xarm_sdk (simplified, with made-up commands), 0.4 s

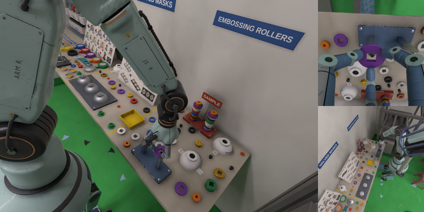R 306 -191 175, 1 -1 -100, 46 89 0, 38, tips 0 -25 146, 25 14 146, -24 13 147. Base. Camera 24 -400 678, 57 51 -65, 73 -67 11
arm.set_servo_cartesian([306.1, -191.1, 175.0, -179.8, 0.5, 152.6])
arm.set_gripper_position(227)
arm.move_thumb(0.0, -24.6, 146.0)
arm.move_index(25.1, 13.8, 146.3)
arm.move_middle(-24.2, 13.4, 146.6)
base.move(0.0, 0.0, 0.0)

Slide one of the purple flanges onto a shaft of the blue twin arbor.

arm.set_servo_cartesian([312.5, -189.3, 159.0, -179.8, 0.5, 153.6])
arm.set_gripper_position(139)
arm.move_thumb(0.0, -12.6, 141.0)
arm.move_index(9.1, 4.9, 139.2)
arm.move_middle(-7.4, 4.4, 139.4)
